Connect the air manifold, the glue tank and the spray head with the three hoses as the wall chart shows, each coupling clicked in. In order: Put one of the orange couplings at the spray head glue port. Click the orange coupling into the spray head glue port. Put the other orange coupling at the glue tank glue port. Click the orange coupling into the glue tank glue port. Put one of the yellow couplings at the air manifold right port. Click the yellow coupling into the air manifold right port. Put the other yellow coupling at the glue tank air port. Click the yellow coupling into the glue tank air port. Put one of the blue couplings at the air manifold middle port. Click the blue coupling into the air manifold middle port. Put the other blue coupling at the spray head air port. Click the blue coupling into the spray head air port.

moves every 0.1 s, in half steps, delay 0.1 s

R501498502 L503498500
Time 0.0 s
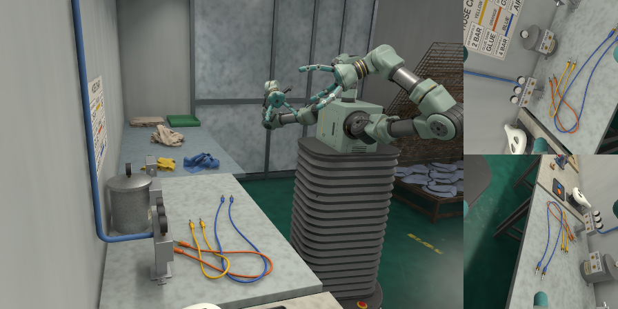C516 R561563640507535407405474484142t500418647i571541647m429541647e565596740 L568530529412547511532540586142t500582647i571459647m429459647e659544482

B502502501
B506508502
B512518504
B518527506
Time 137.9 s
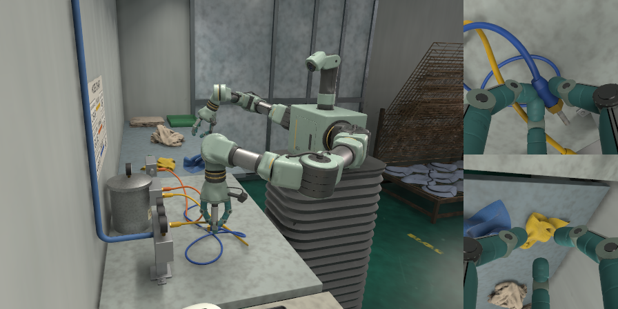C516 R459596648453587515412452503032t500476647i520512647m479512647e529562693 L485624463501600500505500400008t500517645i506492642m497492641e547570435

L435506479498480501500
L449506483498486501500
L471504491
hold
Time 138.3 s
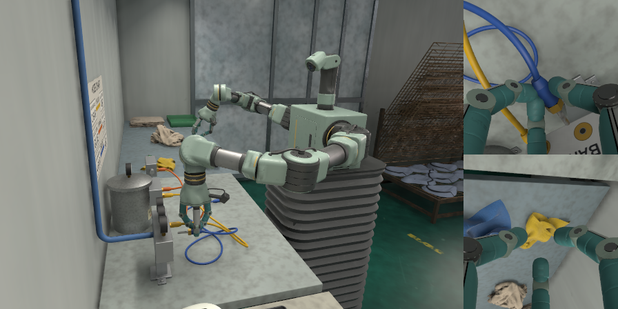C516 R459596648453587515412452503032t500476647i520512647m479512647e529562693 L473625459501600500517500402008t500517645i506492642m497492641e540570441

hold
hold
L500498497500496500500
L498498494500492500500
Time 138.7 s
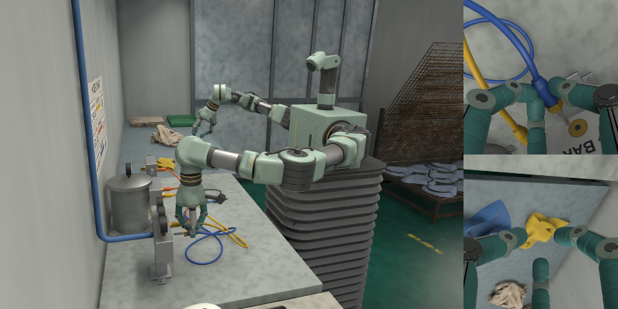C516 R459596648453587515412452503032t500476647i520512647m479512647e529562693 L472625459501600500518500402008t500517645i506492642m497492641e540570441

L495496494500490500500
L495496494500490500500
L492496494
L489496493501496502500
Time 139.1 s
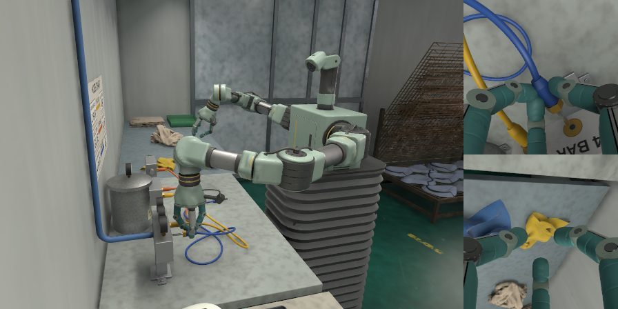C516 R459596648453587515412452503032t500476647i520512647m479512647e529562693 L471625458501600500524500403008t500517645i506492642m497492641e539570442

L489496493
L488498495
hold
hold
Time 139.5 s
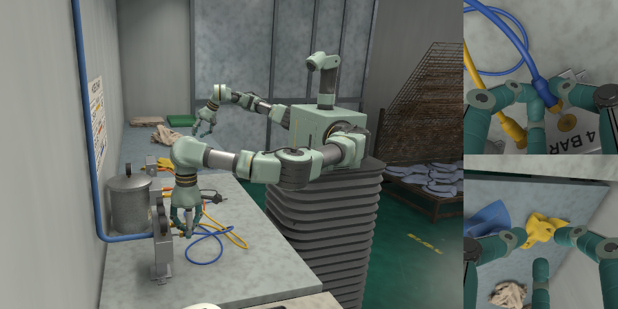C516 R459596648453587515412452503032t500476647i520512647m479512647e529562693 L468625457501600501525500403008t500517645i506492642m497492641e537570443

hold
hold
L504496499496500511500
L504496499493500522500
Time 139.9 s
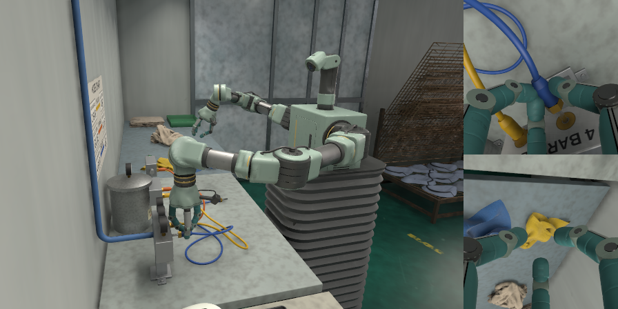C516 R459596648453587515412452503032t500476647i520512647m479512647e529562693 L468625457499600500524500403008t500517645i506492642m497492641e538570443

L504496499490500532500
L504496499490500538500
L504494499490500538500
L504494499490500535500
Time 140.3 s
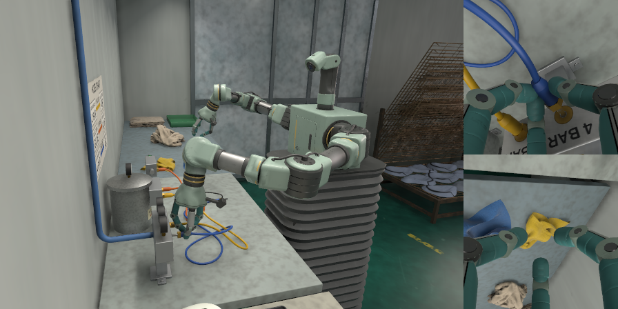C516 R459596648453587515412452503032t500476647i520512647m479512647e529562693 L468625457479598494524499403008t500517645i506492642m497492641e546574436

L499492498
L493492498
L489494496501500502500m525521472
L486496496
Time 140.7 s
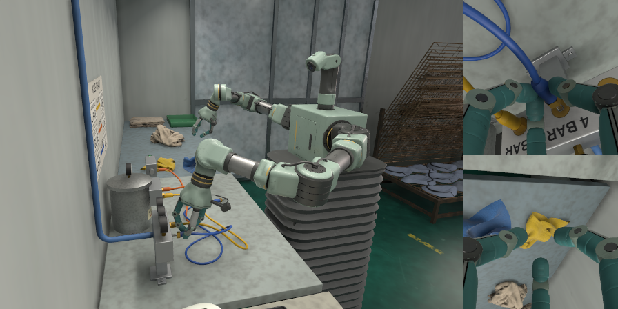C516 R459596648453587515412452503032t500476647i520512647m479512647e529562693 L467624457471595492525499403008t500517645i507492642m497492641e549576434

L486496496
L485496495
L492496497
hold
